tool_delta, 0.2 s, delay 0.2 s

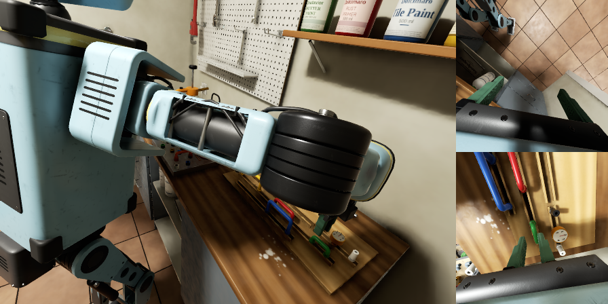R 314 439 396, 0 100 0, 87 0 49, 24. L -689 340 914, 1 100 0, -91 1 42, 110. Base. Camera 538, 6 50 86, 99 -12 0

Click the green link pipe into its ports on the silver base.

R487505506499500495500 L500500500 B500500500
